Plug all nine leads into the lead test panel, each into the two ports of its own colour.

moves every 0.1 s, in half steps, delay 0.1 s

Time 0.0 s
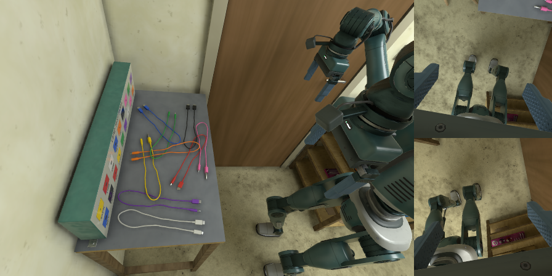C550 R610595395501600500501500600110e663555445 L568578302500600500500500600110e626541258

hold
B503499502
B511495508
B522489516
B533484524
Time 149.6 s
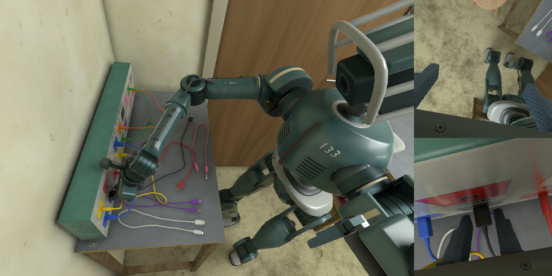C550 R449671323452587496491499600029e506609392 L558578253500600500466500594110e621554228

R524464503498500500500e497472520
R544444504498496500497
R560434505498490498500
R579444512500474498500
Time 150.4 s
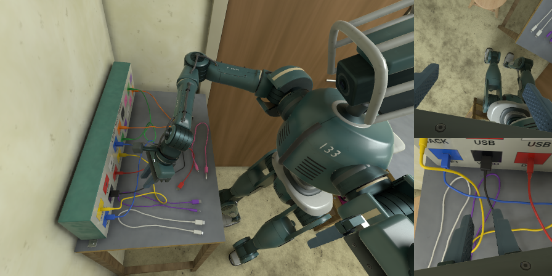C550 R476657329456587478456501590026e507600412 L558578253500600500466500594110e621554228

R609548548502426498500
R600554546502438498500
R586558541500454500500
R559556527500472500500e520520537
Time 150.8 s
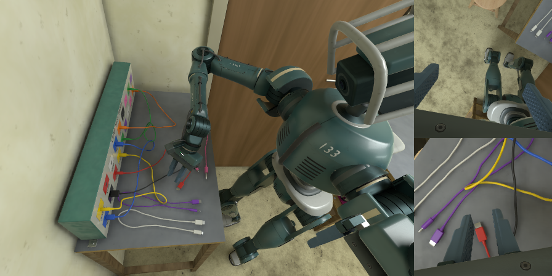C550 R498666339471588461419500559026e514604432 L558578253500600500466500594110e621554228

R533550514500486498500e509516517
R514538505e502512502
R504520502
hold
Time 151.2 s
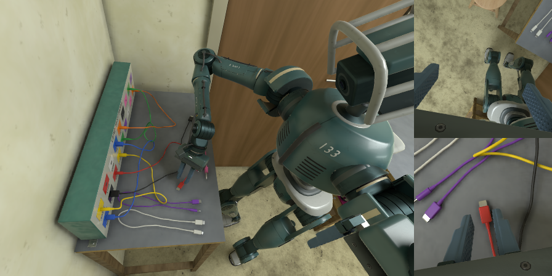C550 R504676342476588459414500551026e516608436 L558578253500600500466500594110e621554228

hold
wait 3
R498498500
hold
hold
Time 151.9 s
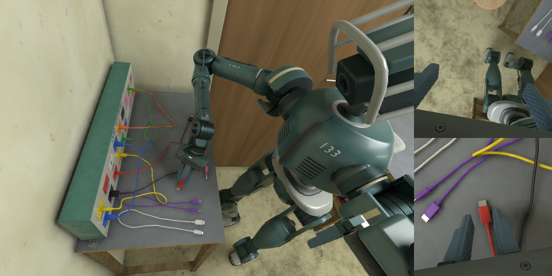C550 R504676342476588459414500551026e516608436 L558578253500600500466500594110e622554228

hold
R498514498
R496526496500498500500
R498532496500496500500
R500530496
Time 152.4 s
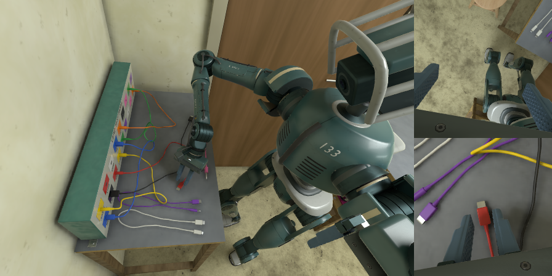C550 R503679341476588459414500551026e516609435 L558578253500600500466500594110e622554228

R500528498
R500520500
R500510500
hold
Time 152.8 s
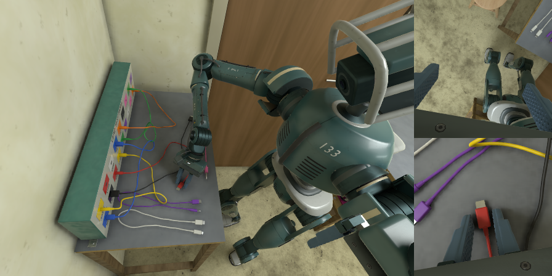C550 R503684341476588458413500550026e516612434 L558578253500600500466500594110e622554228

hold
R500502500500500500474
hold
hold
hold
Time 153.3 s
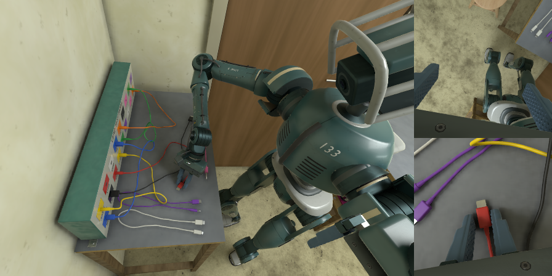C550 R504684341477588458413501550018e516612434 L558578253500600500466500594110e622554228

hold
hold
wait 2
R498478494
R501450484
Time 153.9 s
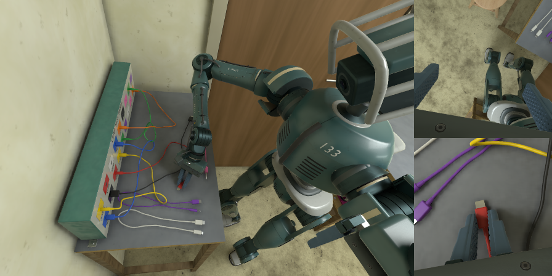C550 R504684341476588458413500550015e516612434 L558578253500600500466500594110e622554228

R510420467e483460477
R517404451
R519394439
R518394433500502500500
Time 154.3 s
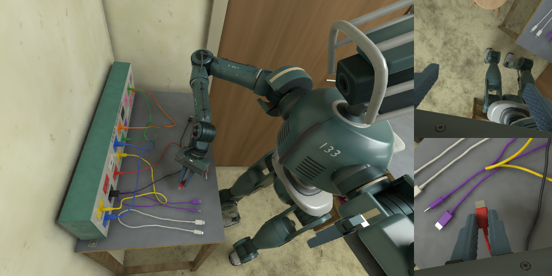C550 R505670335476588458413500550015e513606430 L558578253500600500466500594110e621554228

R504392434498510500500
R481394441498520500500e483444439
R440416459500536500500e489450447
R405446479500550502500e494464456
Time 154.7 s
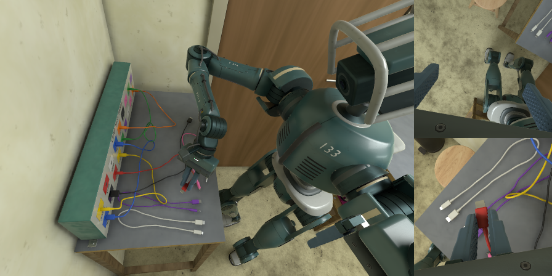C550 R506647322474588460417500556015e508595417 L558578253500600500466500594110e621554228

R382486499498562502500e496488468
R375516513498570502500
R375534519498570502500
R379542521500566502500
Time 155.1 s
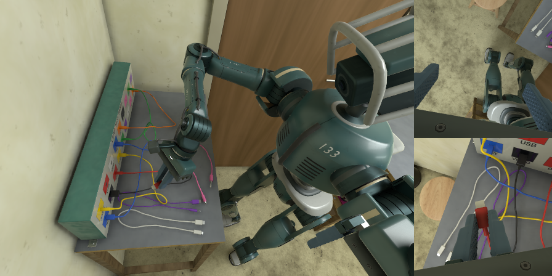C550 R484642320459587474447501585015e507592409 L558578253500600500466500594110e621554228

R389544518500554502500
R405540513500542502500e496516458
R425534508500526500500
R444524503500514500500
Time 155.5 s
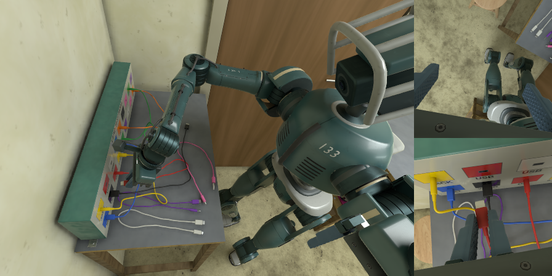C550 R461650324452587492484501599015e506596400 L558578253500600500466500594110e621554228

R470516500500506500500
R490506497500502502500
R498500500
hold
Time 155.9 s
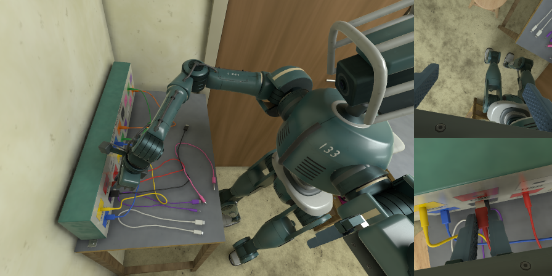C550 R453653324451587495491501600015e506598396 L558578253500600500466500594110e621554228

hold
R500500500
hold
R496500498
R492500498
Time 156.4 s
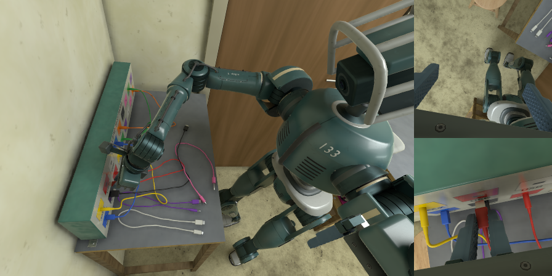C550 R453653324451587495491501600015e506598396 L558578253500600500466500594110e621554228

R488500497
R484500497500500502500
R480500497
R476500497
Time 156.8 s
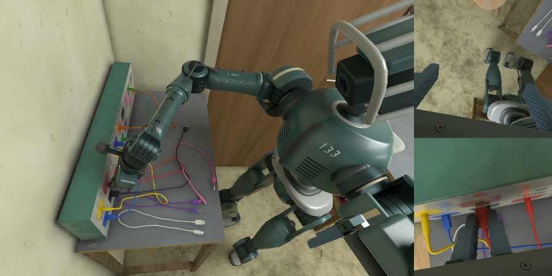C550 R451653323451587495491501600015e506598395 L558578253500600500466500594110e621554228

R470500496
R470500496
hold
R482500499
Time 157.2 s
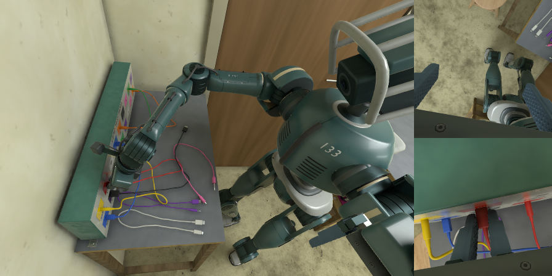C550 R449653323452588496492500600015e506599393 L559578254500600500466500594110e622554228

R490500499
R496500500
R500500500
R502500500
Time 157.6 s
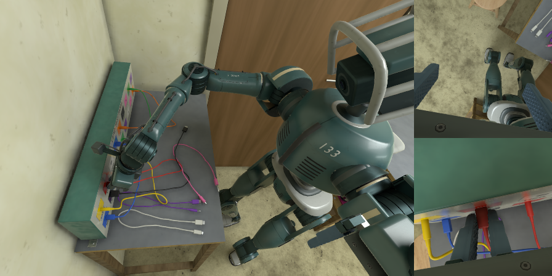C550 R449653323451587496492500600015e506599394 L558578253500600500466500594110e621554228

hold
hold
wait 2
R502500500500500500510
hold
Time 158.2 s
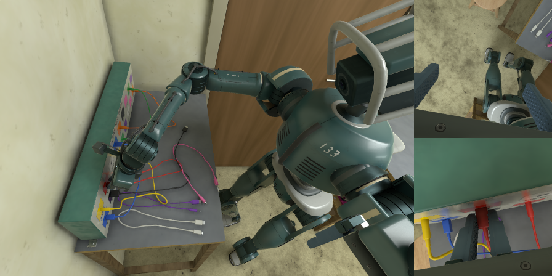C550 R449653323450587495491501600015e506599394 L558578253500600500466500594110e621554228

hold
R498500500
R508488500
R526464501
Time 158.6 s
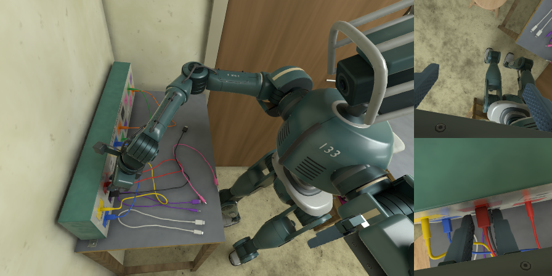C550 R449653323450587495491501600025e506599394 L558578253500600500466500594110e621554228

R548456501500490500495e502470532
R572472496500470500500e502478544
R580498495500448500500e503494558
R577514490500428498500e504510564
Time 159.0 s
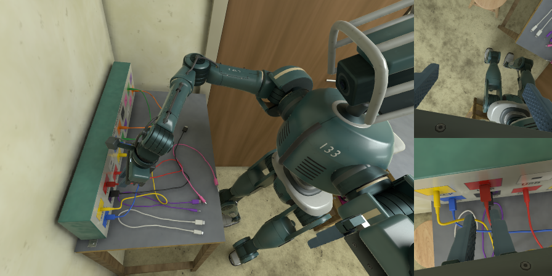C550 R461647323451586488478501597020e506595400 L558578253500600500466500594110e621554228

R565522488500418498500e507516562
R559526487500414498500e507520552
R553524489500412500500e508520544 Le500498502
R551522491502412500500
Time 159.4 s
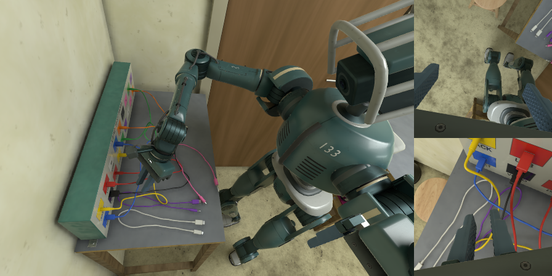C550 R474651321466587464428501569020e507597412 L558578253500600500466500594110e622554228

R548520493502412500500
R548520493502414500500
R546522493500414500500
R546520495500412500500
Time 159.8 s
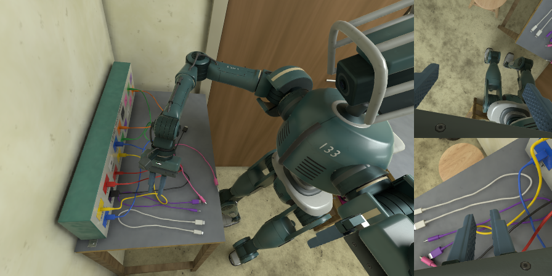C550 R484655319493587451401500515020e508602417 L558578253500600500466500594110e622554228

R548520497502412500500
R550520497502412500500
R550522497500412500500e493520454
R550522497500412502500e493514448 Le496506496
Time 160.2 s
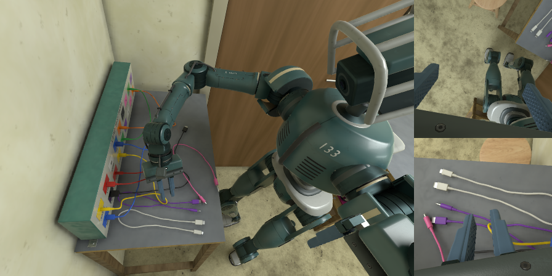C550 R494659318523587456411500454020e508608413 L558578253500600500466500594110e622554228

R552524499500412502500e493514440
R556528499502412502500e497514440
R558534499500418500500e499518438
R560540499500426500500e503520446
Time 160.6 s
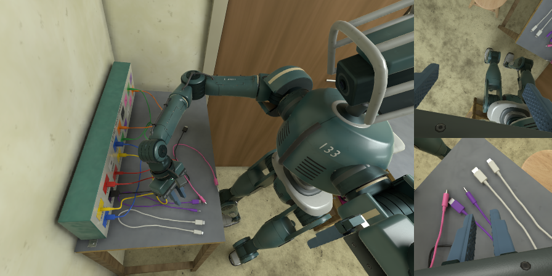C550 R505665317543588478455499411020e507611402 L558578253500600500466500594110e621554228

R550546499500446500500
R532548498500470502500
R514540499
R504520500500498500500
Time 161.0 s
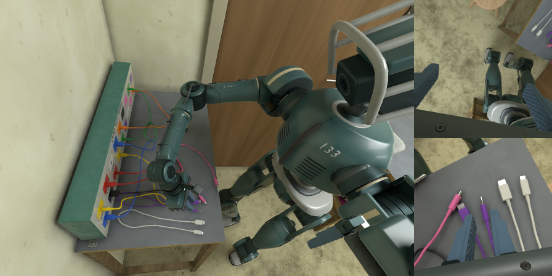C550 R514674317548588493486499401020e507616393 L558578253500600500466500594110e621554228

hold
hold
R506512498500498500497
R512524497
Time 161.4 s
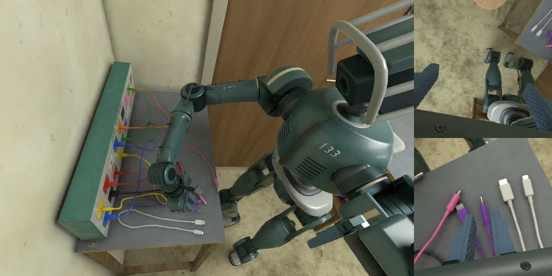C550 R514676317548588493487499401019e508617392 L558578253500600500466500594110e621554228

R512532497
R506530498
R502526500
R500518500
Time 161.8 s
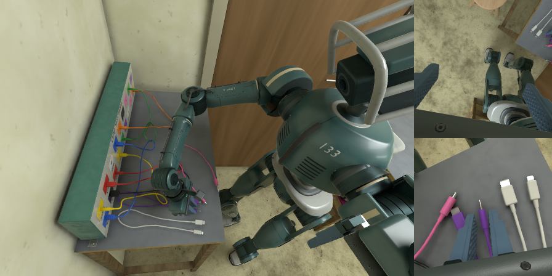C550 R516682317548588494488499401017e509620391 L558578253500600500466500594110e621554228

R500510500
hold
R500502500500498500483
hold
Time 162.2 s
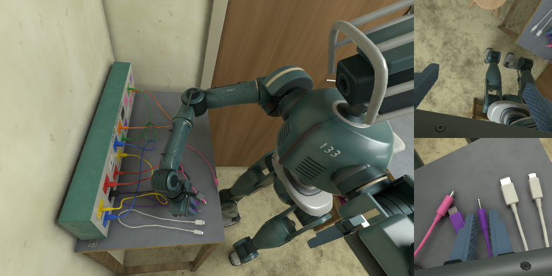C550 R516683317548588494488499401016e509622391 L558578253500600500466500594110e621554228

hold
hold
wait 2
R498476502498502502500e494482508
R494446506498506502500e491468522
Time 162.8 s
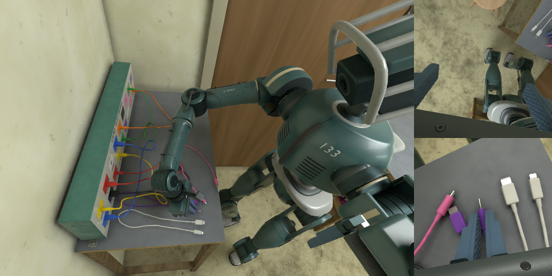C550 R516683317548588494488500401008e509622391 L558578253500600500466500594110e621554228

R481414521500520500500e488454543
R468400540500536498500e490450572
R453400559500556500500
R444412571500570500500
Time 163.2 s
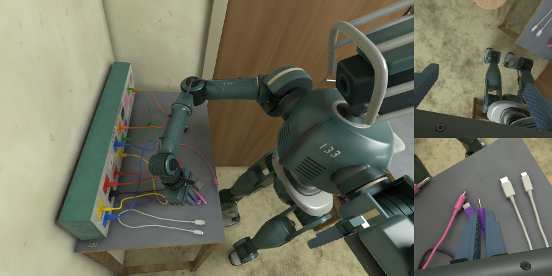C550 R513668321546588487475499403008e507613400 L558578253500600500466500594110e621555228

R440432577500580498500
R437448579500584498500e533474618
R438462577500584500500e542472613
R440470575500584500500e547478599
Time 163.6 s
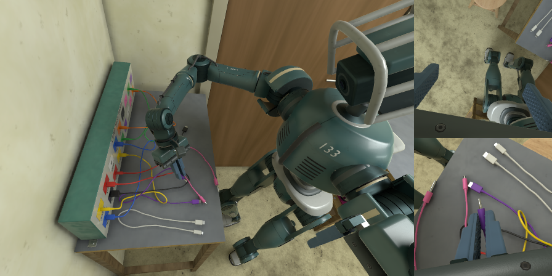C550 R501653336533588464428499431008e511606425 L558578253500600500466500594110e621554228

R440478575500586498500e549486587
R440480575500586500500e550484577
R440486575500586500500e548486567
R440486575500586500500e545488555
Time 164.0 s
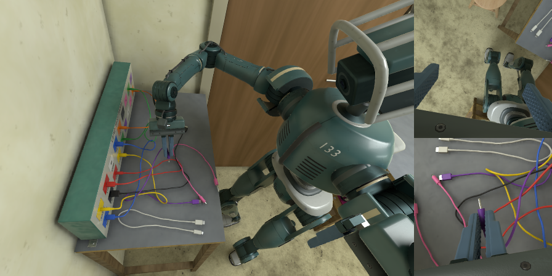C550 R488648352507587451401499485008e521602444 L558578253500600500466500594110e621554228

R440488577500586500500
R441492579500586500500
R437494583500586500500
R435498586500586500500
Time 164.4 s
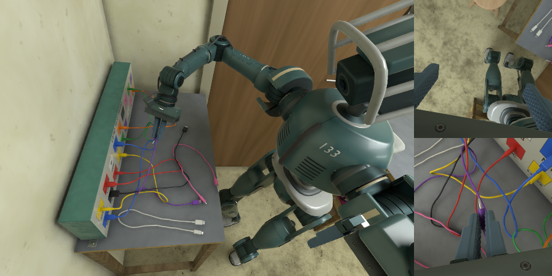C550 R476645368478587456411500545008e530600454 L558578253500600500466500594110e621554228

R431504594500588500500
R430516598500586500500
R430542596500578500500e500504502
R433568586500570500500e490508491
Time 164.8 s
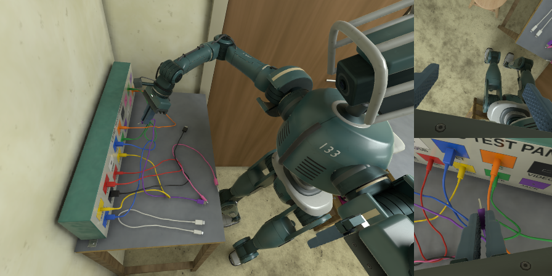C550 R462646387457587477453501588008e534601457 L558578253500600500466500594110e621554228

R442586563500550500500e481514483
R456592536500532500500
R471582514500516500500
R482562501
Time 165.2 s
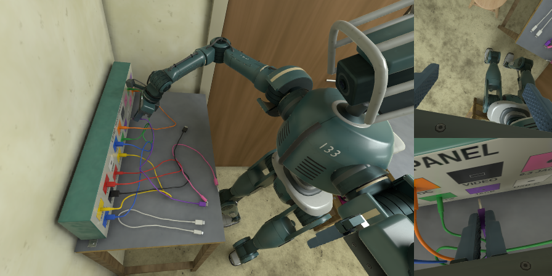C550 R450662401452588494490501599008e530604454 L558578253500600500466500594110e621554228

R490536497
hold
hold
hold
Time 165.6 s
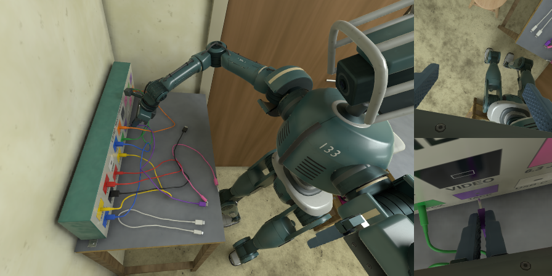C550 R447671401452587496492501600008e528606452 L558578253500600500466500594110e621554228

hold
R498500500
R494500500
R488500499498498500500
R484500499
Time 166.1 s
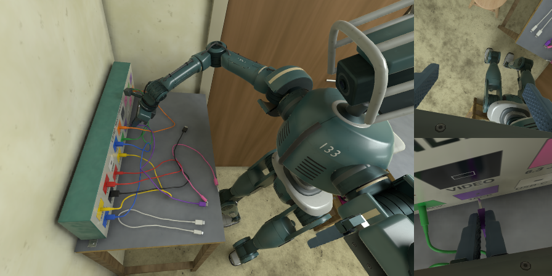C550 R447671401452587496492501600008e528606452 L558578253500600500466500594110e621554228

R484500497500500500500
R482500497
R480500497
R478500499
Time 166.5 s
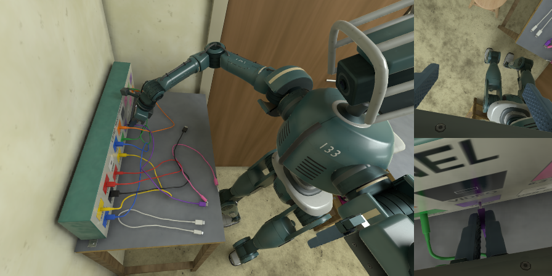C550 R444671401452588495492501600008e526607450 L558578253500600500466500594110e621554228

R476500499
R472500498
R476500499
R480498499
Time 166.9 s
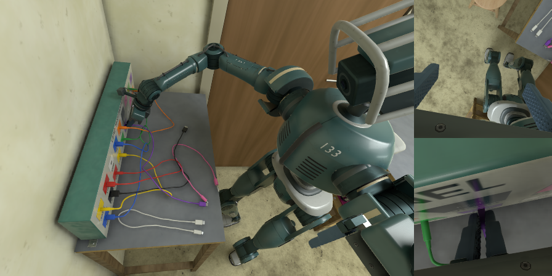C550 R442671401454589495492501600008e525607448 L559578253500600500466500594110e621554228

R486500499
R494500500
R498500500
R502500500
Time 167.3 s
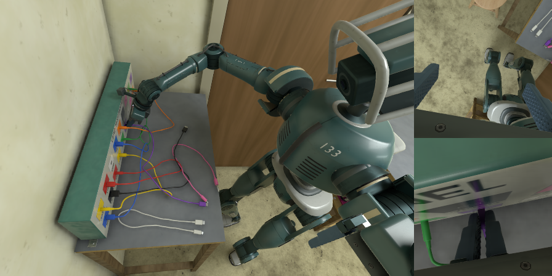C550 R442671401453588495492501600008e525607448 L558578253500600500466500594110e621554228

hold
hold
hold
R502500500500500500511
hold
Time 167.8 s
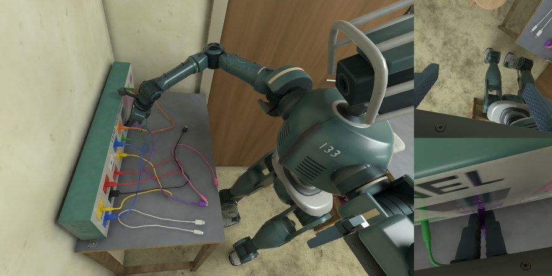C550 R442671401452587495492501600008e525607449 L558578253500600500466500594110e621554228

hold
hold
R508486500
R524464501
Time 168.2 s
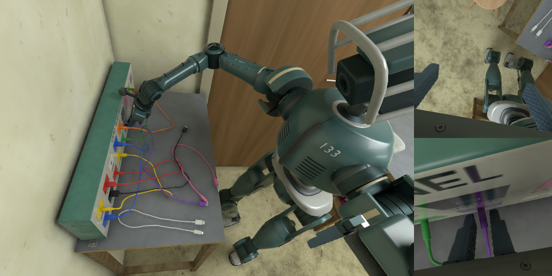C550 R442671401452587495492501600019e526607449 L558578253500600500466500594110e621554228

R546442505500508500519
R566430510500524500500
R581438513500546500500e526478528
R593460517500570500500e515482515
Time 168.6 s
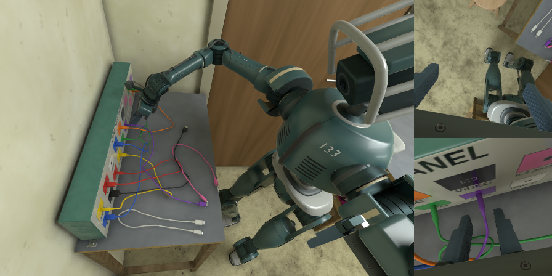C550 R451661402452588498499501600034e531604454 L558578253500600500466500594110e621554228

R595486519500584500500
R591504519500590500500
R585518517500590500500
R583526515500590498500
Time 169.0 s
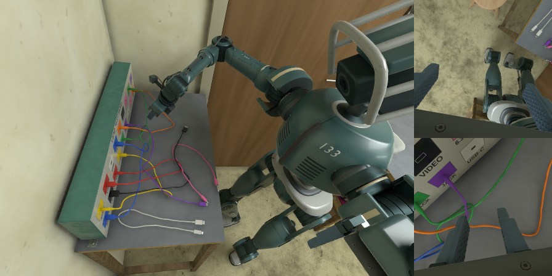C550 R470656405458588523551501586038e532602456 L558578253500600500466500594110e621554228

R585532515500590498500e479508481
R589536515500590500500
R589542515500582500500
R589552515498570500500
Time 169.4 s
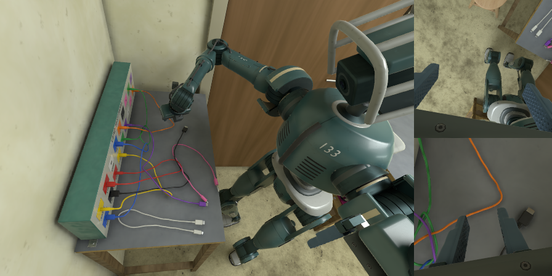C550 R488662408481588544592501538038e528604452 L558578253500600500466500594110e621554228

R573556512500552500500
R546554507500528500500
R520542501
hold
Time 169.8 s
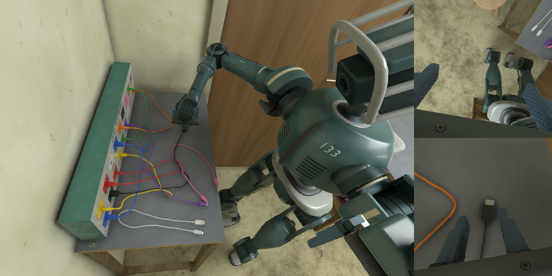C550 R503673411499588547600500502038e529609453 L558578253500600500466500594110e621554228

hold
hold
hold
R498512506
R495526512500500498500
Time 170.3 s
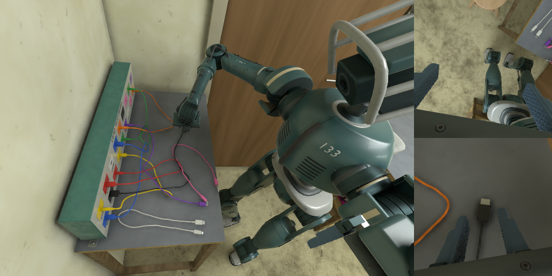C550 R503676411499588547600500501038e529610453 L558578253500600500466500594110e621554228

R495534512
R496532506
R500526502
R500518500e496498498
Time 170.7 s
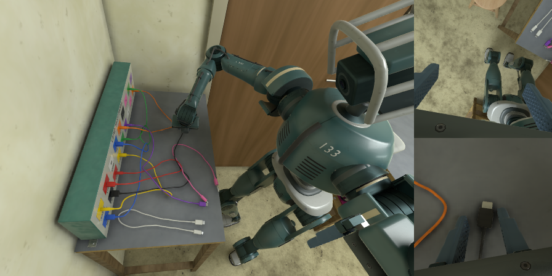C550 R502682413500588547600499501038e529611452 L558578253500600500466500594110e621554228

R500510500
hold
hold
R500502500500498500462
hold
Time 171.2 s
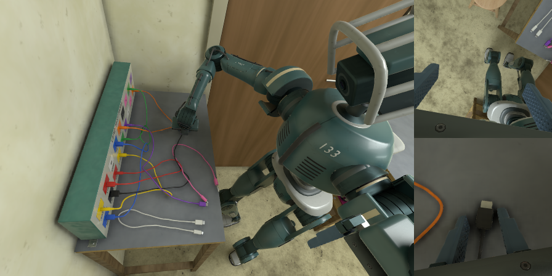C550 R502684413500588547600500501038e529611452 L558578253500600500466500594110e621555228

hold
hold
hold
hold
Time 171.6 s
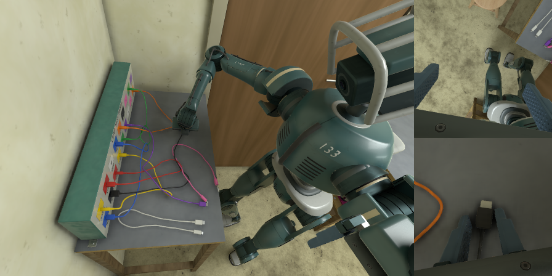C550 R503684413499588548600500502027e529611452 L558578253500600500466500594110e621555228

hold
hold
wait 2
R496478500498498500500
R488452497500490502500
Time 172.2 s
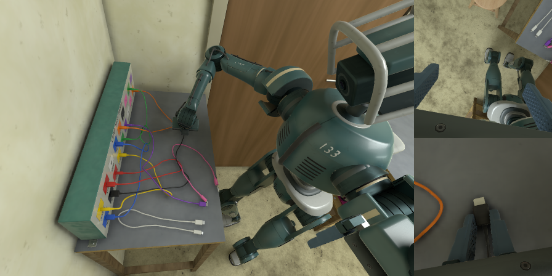C550 R502684413499588548600500502019e529611452 L558578253500600500466500594110e621555228

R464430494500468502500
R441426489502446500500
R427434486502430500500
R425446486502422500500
